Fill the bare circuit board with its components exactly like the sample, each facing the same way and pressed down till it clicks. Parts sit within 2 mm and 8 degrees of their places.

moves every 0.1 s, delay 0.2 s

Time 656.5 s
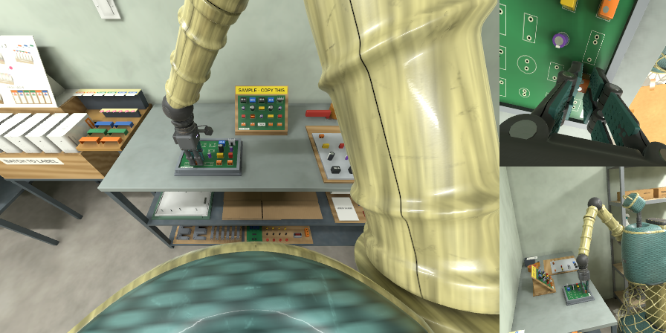C549 R449624369500600500500500400013e513480320

R500502500
R500499500
R500496500
R501496500e504498501
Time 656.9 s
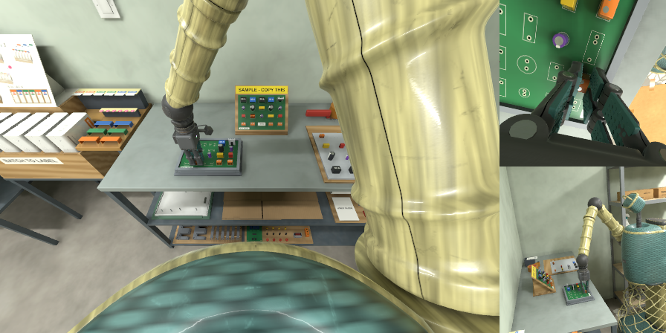C549 R449624368500600500500500400013e513479319

hold
hold
hold
R500501500
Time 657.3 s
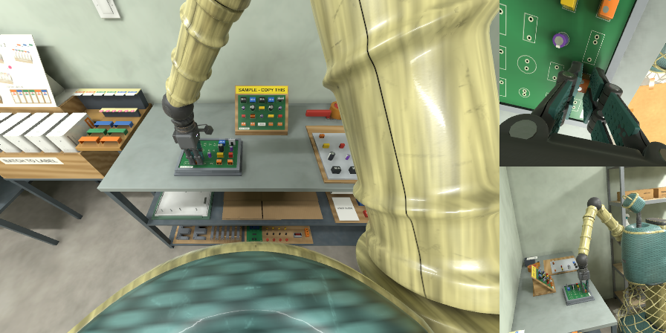C549 R449623368500600500500499400013e515479319

R500503500500500500510
R500502500500500500506
hold
hold
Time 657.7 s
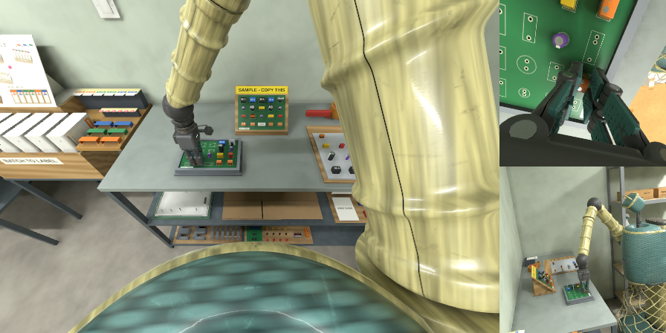C549 R449624368500600499500499400023e514480320

hold
R500497500
R500493500
R500488499
R500484500
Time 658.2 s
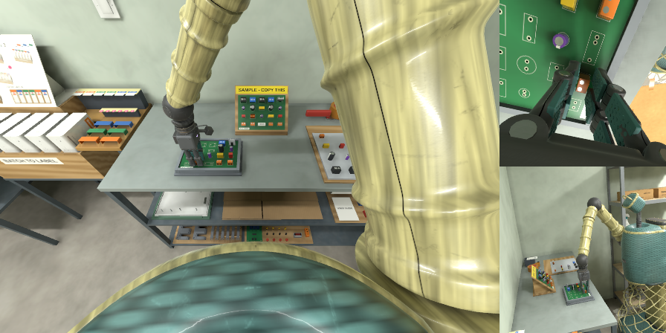C549 R449624368500600500500500400020e514479319

R503482501
R508482502500500500511e513491494
R516484503e518491496
R524486505e522490497
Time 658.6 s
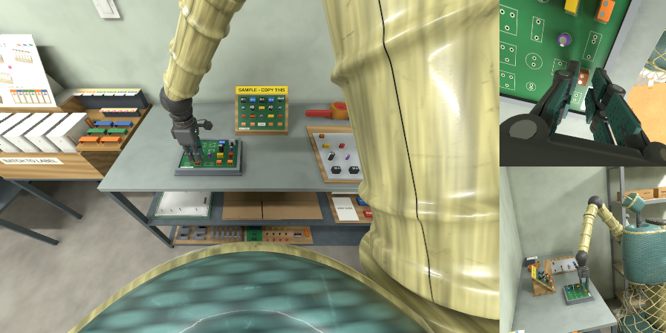C549 R450617368500600500500500400020e519475316

R533490507e526491499
R541495508e529493501
R547499510e532494503
R550499511500501499500e534494503
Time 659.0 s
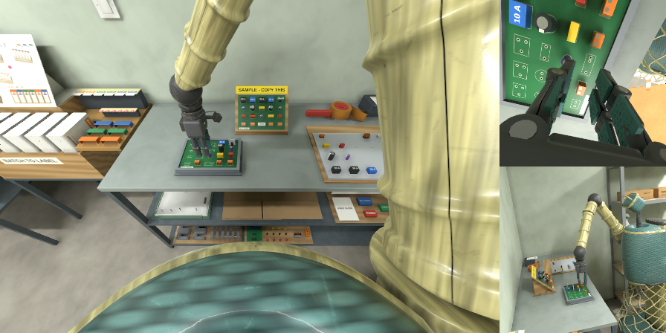C549 R463612371500600500500500400031e530471315

R551499511e535495501
R552499510e536496500
R553499511e536496499
R552499511e535497499
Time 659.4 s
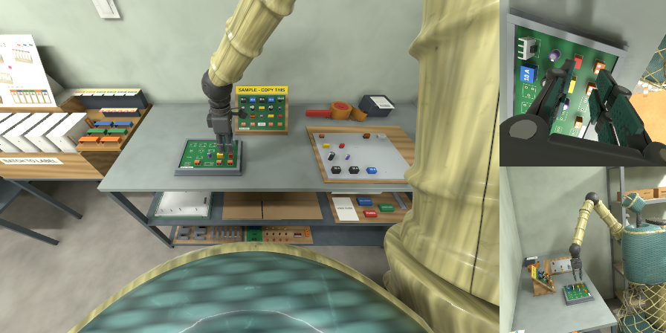C549 R482612375500600500499500400031e542469316

R552499510e535498499
R551499510e535499498
R551499511e535501497
R552499511e535502496
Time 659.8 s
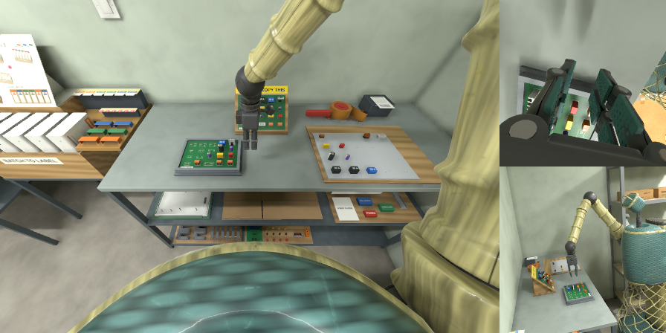C549 R508612380500600500499500400031e563468316

R552499511e534502495
R552499511e534502495
R551499511e534503495
R551499511e533504494
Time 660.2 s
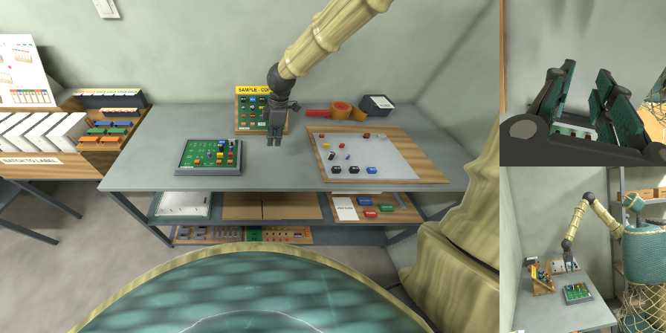C549 R528612384499600500499500400031e576469315

R551499510e533506493
R552499510e532507493
R552499511e531507493
R551498511e530508493
